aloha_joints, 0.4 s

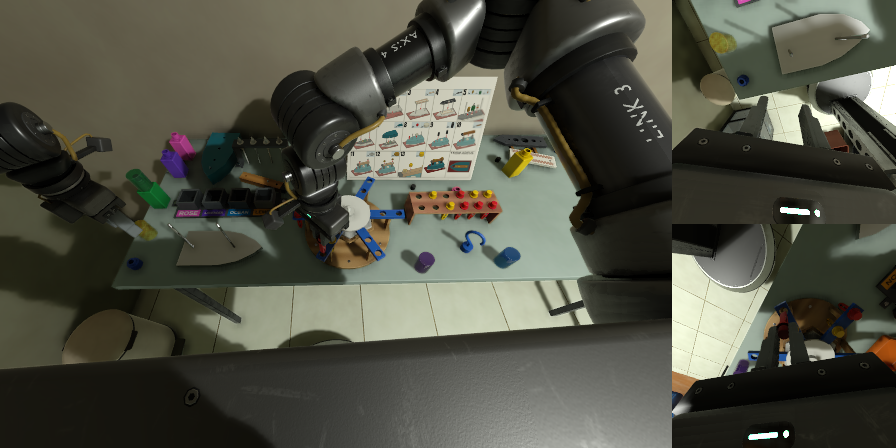R joints 110 -4 -108 115 -64 10 -104, 383 8 988, 0 0 -100, 74 67 0, 14. L joints 126 59 -126 126 -77 12 -56, 409 400 1033, 0 0 -100, -48 -87 0, 44. Torso joints 765. Base. Camera 120 -5 1447, 54 -4 -84, -7 -100 0
[2.203, 1.038, -2.191, 2.206, -1.343, 0.207, -0.983, 0.40, 1.913, -0.071, -1.890, 2.007, -1.121, 0.168, -1.814, 0.13, 0.765, 0.000, 0.000, 0.000]

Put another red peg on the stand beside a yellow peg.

[2.203, 1.037, -2.191, 2.205, -1.343, 0.207, -0.983, 0.40, 1.850, -0.086, -1.936, 1.992, -1.109, 0.100, -1.826, 0.08, 0.765, 0.000, 0.000, 0.000]
